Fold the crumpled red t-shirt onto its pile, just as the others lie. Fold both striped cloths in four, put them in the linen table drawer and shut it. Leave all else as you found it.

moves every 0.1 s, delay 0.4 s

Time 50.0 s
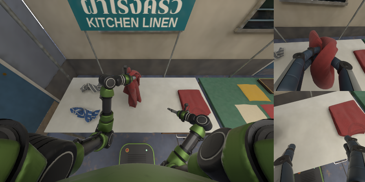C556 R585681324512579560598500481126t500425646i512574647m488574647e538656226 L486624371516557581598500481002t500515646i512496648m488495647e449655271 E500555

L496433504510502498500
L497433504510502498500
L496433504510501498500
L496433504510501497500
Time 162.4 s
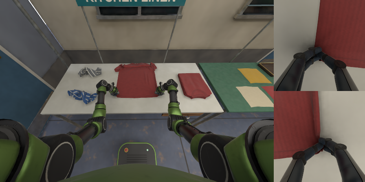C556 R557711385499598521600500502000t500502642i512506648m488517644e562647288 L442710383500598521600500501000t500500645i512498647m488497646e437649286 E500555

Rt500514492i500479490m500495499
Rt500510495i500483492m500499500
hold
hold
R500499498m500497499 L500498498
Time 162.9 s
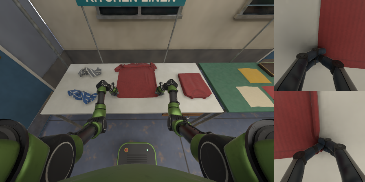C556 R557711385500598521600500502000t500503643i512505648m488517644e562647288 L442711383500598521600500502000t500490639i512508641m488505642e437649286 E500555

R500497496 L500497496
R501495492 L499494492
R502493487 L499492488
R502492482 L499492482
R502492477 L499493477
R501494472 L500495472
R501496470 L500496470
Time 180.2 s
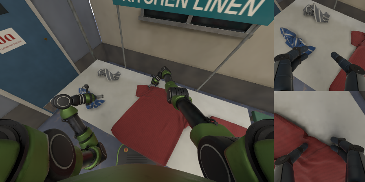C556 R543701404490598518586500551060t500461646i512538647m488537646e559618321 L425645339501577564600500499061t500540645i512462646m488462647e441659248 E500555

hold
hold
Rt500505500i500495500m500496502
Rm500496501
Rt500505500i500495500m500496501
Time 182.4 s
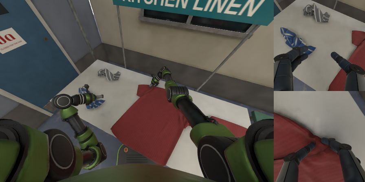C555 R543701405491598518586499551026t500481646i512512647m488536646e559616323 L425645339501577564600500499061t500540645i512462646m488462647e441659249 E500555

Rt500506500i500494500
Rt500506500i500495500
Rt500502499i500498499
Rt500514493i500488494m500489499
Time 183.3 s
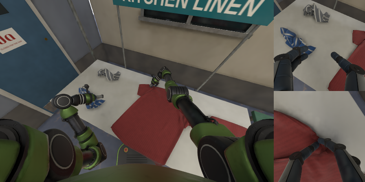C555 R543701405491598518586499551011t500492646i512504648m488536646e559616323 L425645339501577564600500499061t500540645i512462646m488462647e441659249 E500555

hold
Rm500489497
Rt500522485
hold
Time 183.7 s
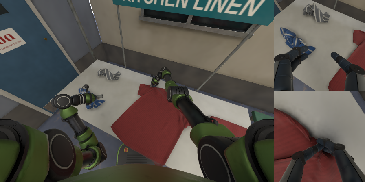C556 R543702404490598518586499551000t500503640i512501646m488517642e559616322 L425645339501577564600500499061t500540645i512462646m488462647e441659248 E500555

hold
R500499496t500522484m500488496
R500497496
R500494496
R500489496
R500486495t500518488i500478488m500492498
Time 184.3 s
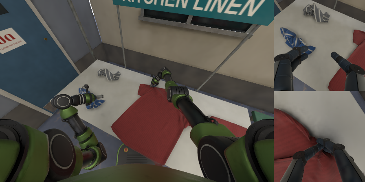C556 R543701404490598518586500551000t500504641i512501646m488517643e559616322 L425645339501577564600500499061t500540645i512462646m488462647e441659248 E500555

R501481495501501501500t500513493i500482491m500497500
R501477493502502501500t500507497i500487494m500502501
R501472493503504502500t500508496i500488494m500501500
R501470492504505502500t500510495i500486493m500498500
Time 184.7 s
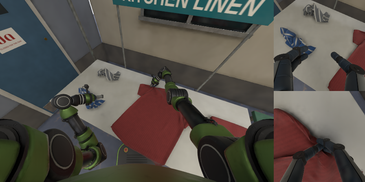C556 R543700403490598518586500551000t500504641i512501646m488517643e559619320 L425645338501577564600500499061t500540645i512462646m488462647e441659248 E500555

R501471492504506502500t500513492i500484491m500495498
R501475492504505502500t500516490i500481489m500492497
R501482494503504502500t500518487i500479487m500490496
R501489496t500517488i500480488m500491497
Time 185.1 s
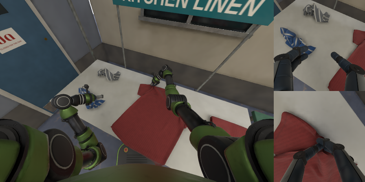C556 R543693402489597520587500549000t500504642i512501647m488518644e559627314 L425645338501577564600500499061t500540645i512462646m488462647e441659248 E500555

Rt500512493i500484492m500496499
Rt500508496i500488494m500499500
hold
hold
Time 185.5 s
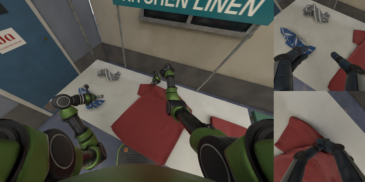C556 R543685400488596525590500544000t500505641i512500646m488518644e559633308 L425645339501577564600500499061t500540645i512462646m488462647e441659248 E500555

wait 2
R500501498499500499500
R500504497498499499500
R500508496497499498500
R500512494495498497500
R500516493493497496500
R500519492492496496500
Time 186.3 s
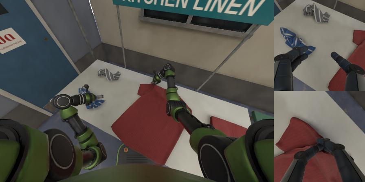C556 R543685400488596525590500543000t500505642i512501647m488518644e559634307 L425645339501577564600500499061t500540645i512462646m488462647e441659248 E500555

R500521492492496496500
R501522491491496495500
R501520492492497495500
R501518492493497496500
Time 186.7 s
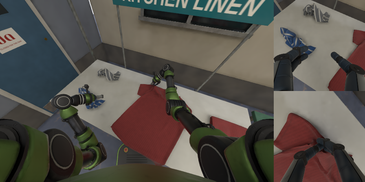C556 R543688398490598520589500545000t500505642i512501647m488518644e559633309 L425645339501577564600500499061t500540645i512462646m488462647e441659248 E500555

R501514493495498497500
R501510494496498498500
hold
hold
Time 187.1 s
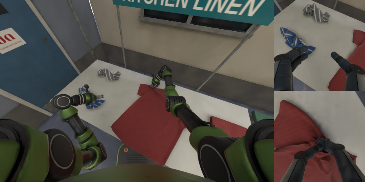C556 R543695396495599510587500549000t500505642i512501647m488518644e558628313 L425645339501577564600500499061t500540645i512462646m488462647e441659248 E500555

hold
hold
hold
Rt500504497i500491495m500501500
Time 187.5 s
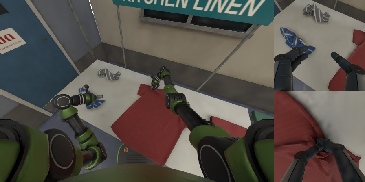C556 R544699394497600505586500551000t500505642i512501647m488518644e557625316 L425645339501577564600500499061t500540645i512462646m488462647e441659248 E500555

R500499499t500485503i500509500m500508502
Rt500465504i500524500m500516502
Rt500462504i500530501m500518502
Rt500469501i500527500
Ri500518499
hold
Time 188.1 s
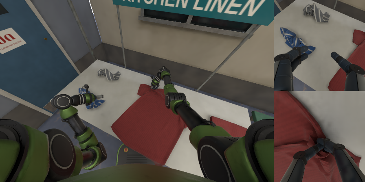C556 R544699394497600505586500551000t500502642i512502647m488520645e557625316 L425645339501577564600500499061t500540645i512462646m488462647e441659248 E500555

Rt500497500
Ri500502500
hold
hold
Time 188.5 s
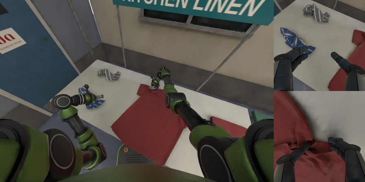C556 R544699394497600505586500551054t500464646i512533647m488537647e557624316 L425645339501577564600500499061t500540645i512462646m488462647e441659248 E500555

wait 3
R500498499
hold
hold
R500498498
hold
R500498498
R500497498
R499495497
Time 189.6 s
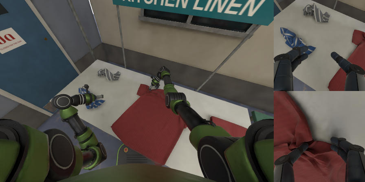C556 R544699394497600505586500551059t500461645i512538646m488538647e557624316 L425645339501577564600500499061t500540645i512462646m488462647e441659248 E500555

R498492496
R498488494
R498486494
R498484493
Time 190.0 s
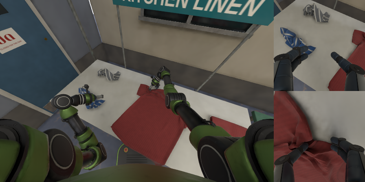C556 R544699394497600505586500551060t500461645i512538646m488538647e557625316 L425645339501577564600500499061t500540645i512462646m488462647e441659248 E500555

R497485493
R497485493
R498488494
R499491495
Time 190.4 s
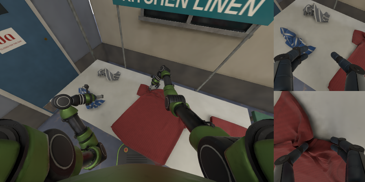C556 R543695393497600505586500551060t500461645i512538646m488538647e557627314 L425645339501577564600500499061t500540645i512462646m488462647e441659248 E500555

R500494497
R500496498
hold
hold
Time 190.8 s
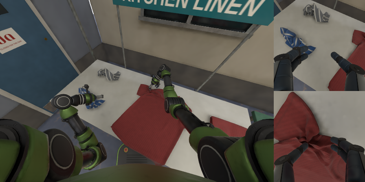C556 R542691391497600505586500551060t500461646i512538646m488538647e557630311 L425645339501577564600500499061t500540645i512462646m488462647e441659248 E500555

hold
R500502498
R499505498
R499511497
R498515497
R499518496
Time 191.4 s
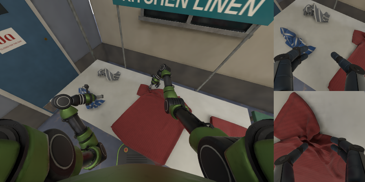C556 R542690391497600505586500551060t500461646i512538646m488538647e556631310 L425645339501577564600500499061t500540645i512462646m488462647e441659248 E500555

R499518497
R499517497
R500514498
R500512498
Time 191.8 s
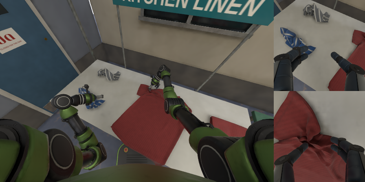C556 R542693390497600505586500551060t500461646i512538646m488538647e556631310 L425645339501577564600500499061t500540645i512462646m488462647e441659248 E500555

R500509499
R500507499
R500504499
R500504499
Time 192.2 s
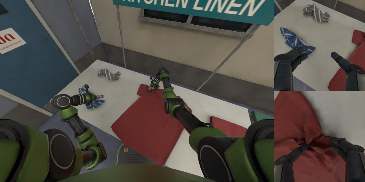C556 R541699390497600504586500551060t500461646i512538646m488538647e556631310 L425645339501577564600500499061t500540645i512462646m488462647e441659248 E500555

R500504499
hold
hold
Rt500504500i500496500m500496501
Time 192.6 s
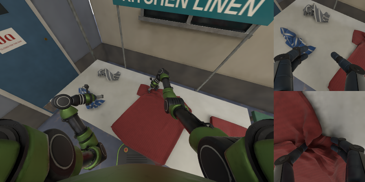C556 R541701390498600505586500551060t500461645i512538646m488538646e556631311 L425645339501577564600500499061t500540645i512462646m488462647e441659248 E500555

Rt500505500i500495500m500495501
Ri500495500
Rt500505500i500495500m500495500
Rt500505500i500495500m500495500
Rt500505500i500495500
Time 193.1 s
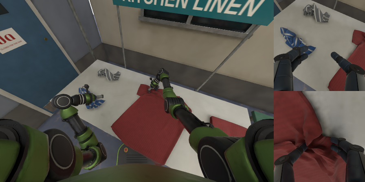C555 R542701390498600505586499551058t500462645i512536647m488537646e556630312 L425645339501577564600500499061t500540645i512462646m488462647e441659249 E500555

Rt500505500i500495500m500495500
Rt500505500i500495500
Rt500505500i500495500
Rt500505500i500495500m500496501
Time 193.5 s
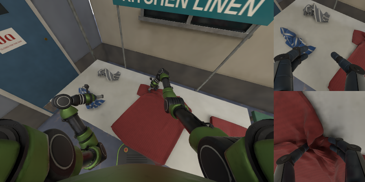C556 R541701390498600505586499551049t500466645i512530647m488535646e556630311 L425645339501577564600500499061t500540645i512462646m488462647e441659249 E500555

Rt500505500i500495500
Rt500505500i500495500m500496501
Rt500505500i500495500m500495500
Rt500505500i500495500
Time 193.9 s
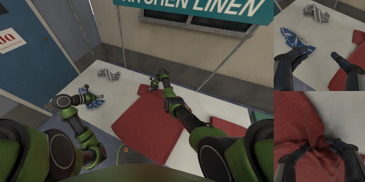C556 R541701390497600505586500551041t500471645i512525647m488532646e556630312 L425645339501577564600500499061t500540645i512462646m488462647e441659248 E500555

Rt500505500i500495500m500495500
Rt500505500i500495500
Rt500505500i500494500m500496501
Rt500505500i500494500m500496501
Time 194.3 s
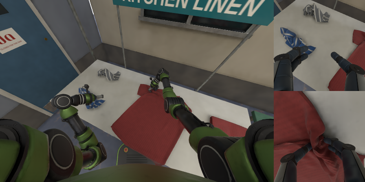C556 R541701391498600505586499551032t500476645i512519647m488530646e556630311 L425645339501577564600500499061t500540645i512462646m488462647e441659248 E500555

Rt500505500i500494500m500496501
Rt500505500i500493499m500495500
Rt500506500i500493499m500495500
Rt500501500i500493499m500495500
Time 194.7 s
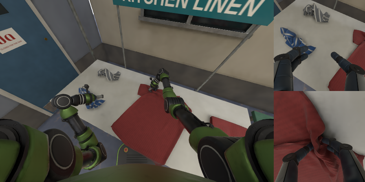C556 R541701390497600505586500551024t500480646i512514647m488527646e556630312 L425645339501577564600500499061t500540645i512462646m488462647e441659249 E500555

Ri500493499m500495500
Ri500493499m500496500
Ri500493499m500496500
Rm500496500
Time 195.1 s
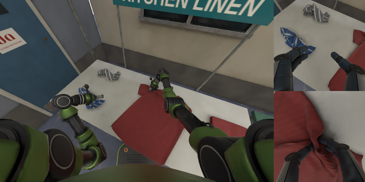C556 R541701390497600505586500551015t500483646i512509647m488522646e556630312 L425645339501577564600500499061t500540645i512462646m488462647e441659249 E500555

Rm500496501
Ri500498499m500496501
Rm500496501
Rm500495500
Rm500495500
Rm500495500
Rm500495500
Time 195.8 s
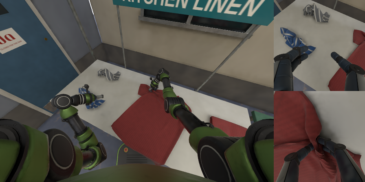C556 R542701391497600505586500551011t500482646i512504648m488515646e556630312 L425645339501577564600500499061t500540645i512462646m488462647e441659249 E500555

Rm500495500
Rm500495500
Rm500495500
Rt500507497i500494497m500496498
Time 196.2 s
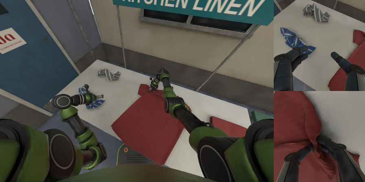C556 R542701391497600505586500551008t500482646i512505647m488510646e556630312 L425645339501577564600500499061t500540645i512462646m488462647e441659249 E500555

Rt500519491i500484492m500488494
Rt500530484i500476487m500480489
Rt500531482i500475485m500478488
hold
hold
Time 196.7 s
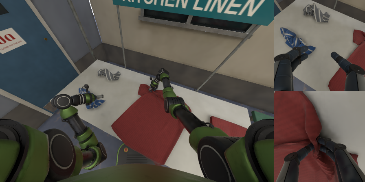C556 R542701391497600505586500551006t500482646i512504647m488506646e556630312 L425645339501577564600500499061t500540645i512462646m488462647e441659249 E500555

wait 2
R501501498
R501498498
R501493498
R500487498
R500478498501502500500
R500470498504503501500
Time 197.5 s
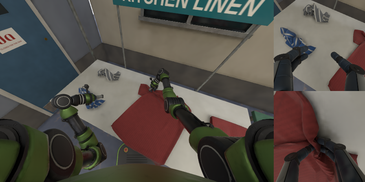C556 R541701390497600505586500551000t500485644i512502646m488503645e556630311 L425645339501577564600500499061t500540645i512462646m488462647e441659248 E500555

R500463498507506502500
R501457497510509503500
R501452496512512504500
R501448495514514505500
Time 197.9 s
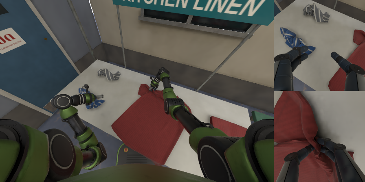C556 R541697390497600505587500550000t500485644i512502646m488503644e556632310 L425645339501577564600500499061t500540645i512462646m488462647e441659248 E500555

R500446495515514506500
R500445495516515506500
R500445495516515506500t500529484
R500445495516515505500
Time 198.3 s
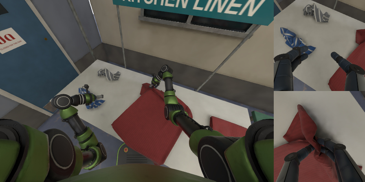C556 R542684389495599516591498541000t500486644i512502646m488503645e557638303 L425645339501577564600500499061t500540645i512462646m488462647e441659248 E500555

R500444495515515505500
R500443495514514505500
R500440496513514506500
R499438495511513506500
